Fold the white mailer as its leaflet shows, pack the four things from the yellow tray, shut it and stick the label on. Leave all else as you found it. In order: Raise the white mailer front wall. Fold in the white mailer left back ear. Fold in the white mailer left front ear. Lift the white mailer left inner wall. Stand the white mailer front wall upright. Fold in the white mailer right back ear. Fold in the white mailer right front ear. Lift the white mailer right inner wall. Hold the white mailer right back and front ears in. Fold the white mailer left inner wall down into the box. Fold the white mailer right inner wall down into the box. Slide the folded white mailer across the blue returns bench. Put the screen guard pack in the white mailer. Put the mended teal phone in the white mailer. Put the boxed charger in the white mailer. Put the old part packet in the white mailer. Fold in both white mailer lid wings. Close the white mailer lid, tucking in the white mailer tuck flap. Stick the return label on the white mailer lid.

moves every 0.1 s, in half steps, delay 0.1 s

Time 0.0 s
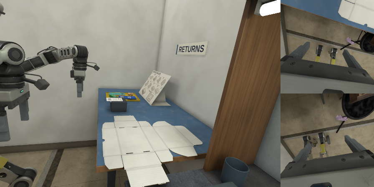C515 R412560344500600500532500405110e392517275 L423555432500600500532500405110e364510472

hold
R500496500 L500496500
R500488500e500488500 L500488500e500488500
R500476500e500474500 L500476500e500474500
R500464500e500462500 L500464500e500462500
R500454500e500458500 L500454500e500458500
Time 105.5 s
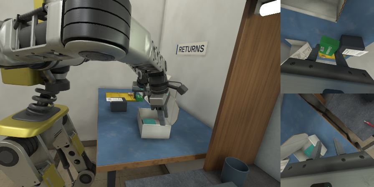C515 R529557377529594517467527409040e484489303 L506566471493582557401500488048e474498498

L564510402e569494400
L557514413e556494404
L549514427
L536518448
L523520465
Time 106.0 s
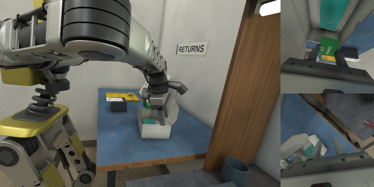C515 R529557376529594517467527410040e484489303 L520570450493582557401500488048e487499475

L511514483
hold
hold
hold
L500514500
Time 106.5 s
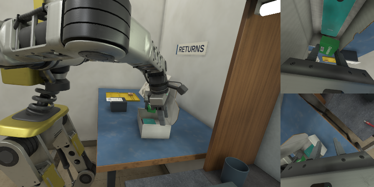C515 R529557377529594517467527409040e484490303 L522572448493582557401500488048e488500473

L500532500
L500550500
L500558500
L500558500
L500552500
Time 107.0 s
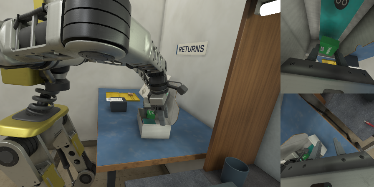C515 R529557377529594517467527410040e484490303 L522584448493582557401500488048e488508470

L500538500
L500524500e503508488
L500510500
hold
hold
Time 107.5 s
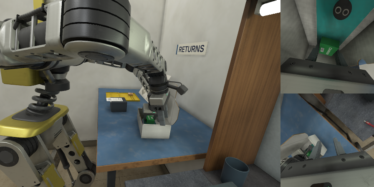C515 R529557377529594518467527410040e484490303 L522590448494582557401500488047e489510469

L500502500499500502510
L500502500499500502508
L500502500500500500500
hold
L499490502501498498500
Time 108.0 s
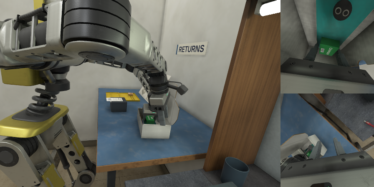C515 R529557377529594518467527410040e484490303 L522590448493582557401500488055e489510468

L498472506501494496500
L494450513501486490500
L491430524501476482500
L486420542502464471500
L479424558502456465500
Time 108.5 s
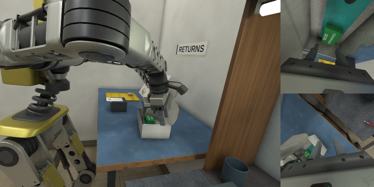C515 R529557377529594518467527410040e484490303 L520576453495582557405514471055e486502478

L472436573501452463500
L468450587501450463500e448464585
L468464595501450463500
L469474597501450463500
L468484601501448463500
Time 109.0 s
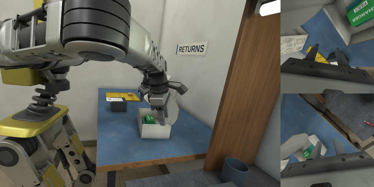C515 R529557377529594518467527410040e484490303 L512563476499583555437542435055e471494501

L468490601501448463500
L469498604500448465500
L471502604500450465500e415508556
L471508604498450464500e416506546
L473512607498448464500
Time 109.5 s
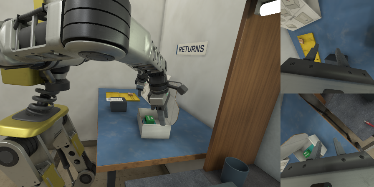C515 R529557377529594518467527410040e484490303 L504563504502584554491554416055e449496517

L475516607500448465500
L475518607500448465500
L475522607499448466500
L477524608499448466500
L478526608499448466500
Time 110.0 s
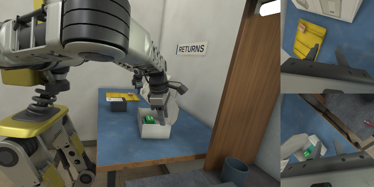C515 R529557377529594518467527410040e484490303 L497568533502584554548547426055e430501523

L480526609499446466500
L480528609499446466500
L480528609501446467500
L480526611501446469500
L480524611501446469500e513500500
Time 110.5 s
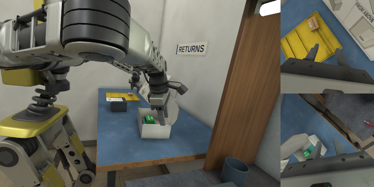C515 R529557377529594518467527410040e484490303 L492576562500584554589525461055e426503524

L480520611501448467500e519498499
L478512610503448468500
L473504605504454474500
L472498594501468482500
L476496574501484490500
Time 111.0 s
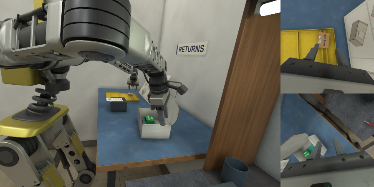C515 R529557377529594517467527410040e484490303 L485578591497583555600502503055e432504523

L481498551
L490502528
L495502511
hold
hold
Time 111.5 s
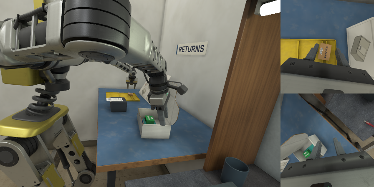C515 R529557377529594518467527410040e484490303 L482578598497583555600500505055e435506522

L499514498502500501513
L499530498502498501500
L499540498502498499500
L499542498504498499500
L497540497
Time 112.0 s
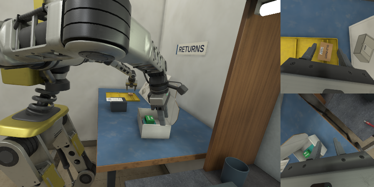C515 R529557377529594518467527410040e484490303 L482586598497582557600500506068e437508522

L501536498
L500528500
L501522498
hold
L500504500
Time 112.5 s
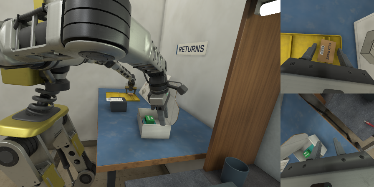C515 R529557377529594518467527410040e484490303 L482592598497582558600500506068e440512520

hold
L500500500
L500498500500500500477
hold
hold
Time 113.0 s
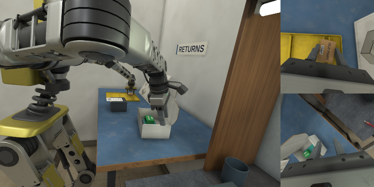C515 R529557377529594518467527410040e484490303 L482592598497582558600500507049e440512520

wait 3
L500490500
L503478497
L513472477e485468508
L525474449
L536480419
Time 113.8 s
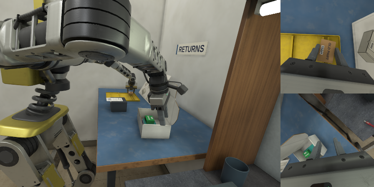C515 R529557377529594517467527410040e484489303 L485587592497582558600499506049e437507522

L540484399500502500500
L541480389499514498500
L540476387499526498500
L538476384501534498500
L539476382501538496500
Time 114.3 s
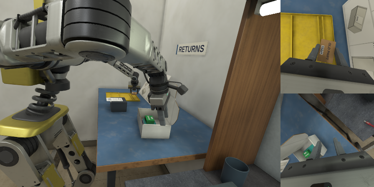C515 R529557377529594517467527410040e484489303 L494582567505582558600498494049e427503524

L535476381501540496500
L533476382501540498500
L531478382501540498500
L531480380501540498500
L531480380501540498500
